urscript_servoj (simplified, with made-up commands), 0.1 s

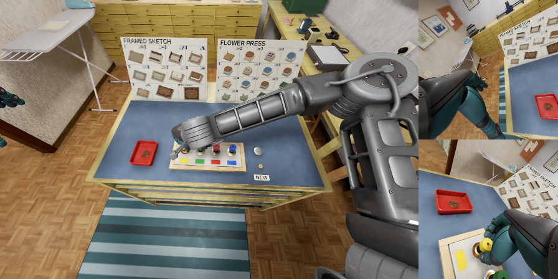R joints 112 34 -115 115 -117 58 -100, 520 -49 943, 0 0 -100, 97 23 0, 33, tips 14 23 125, 23 71 126, 6 71 125, -10 41 63. L joints 99 53 -61 98 75 -98 40, 560 272 1212, 0 0 -100, -100 0 0, 96, tips 15 12 123, 21 -106 124, 4 -106 125, -13 -107 122. Torso joints 520. Base. Head -24 58. Camera 223 -28 1430, 49 -22 -85, -41 -91 0
right: servoj([1.9488, 0.5852, -2.0156, 2.0113, -2.0492, 1.0157, -1.7486])
right: rq_move(167)
right: set_thumb([0.014, 0.023, 0.125])
right: set_index([0.023, 0.071, 0.126])
right: set_middle([0.006, 0.071, 0.125])
right: set_ring([-0.010, 0.041, 0.063])
left: servoj([1.7330, 0.9210, -1.0713, 1.7159, 1.3017, -1.7104, 0.7049])
left: rq_move(0)
left: set_thumb([0.015, 0.012, 0.123])
left: set_index([0.021, -0.106, 0.124])
left: set_middle([0.004, -0.106, 0.125])
left: set_ring([-0.013, -0.107, 0.122])
set_torso([0.520])
set_base([0.000, 0.000, 0.0000])
set_head([-0.4210, 1.0098])

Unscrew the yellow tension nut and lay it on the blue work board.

right: servoj([1.9315, 0.4454, -1.9813, 1.9521, -2.0106, 1.3356, -1.3073])
right: set_index([0.023, 0.071, 0.125])
right: set_ring([-0.010, 0.040, 0.066])
set_base([0.000, 0.000, -0.0001])
